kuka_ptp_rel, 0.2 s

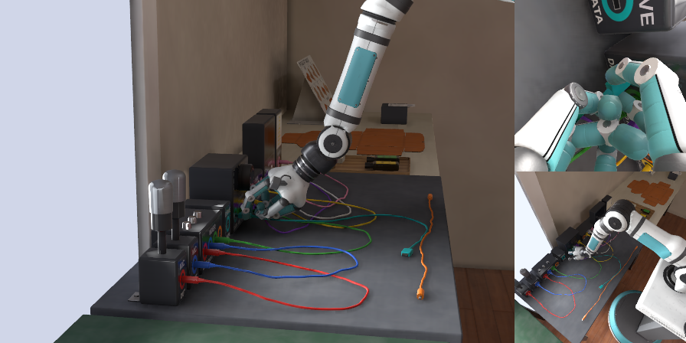R joints -4 66 95 4 -26 70, 738 36 33, 69 1 -72, 24 -95 22, 21, tips 0 14 126, 22 -7 145, 12 20 145, 15 -9 105, 22 8 81. Torso joints 813. Base. Camera 407 1730 519, 18 -96 -21, -98 -19 0

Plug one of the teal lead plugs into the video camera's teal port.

PTP_REL {A1 -0.28, A2 0.28, A3 -0.11, A4 1.28, A5 -1.11, A6 -0.65}
GRIP(28.8)
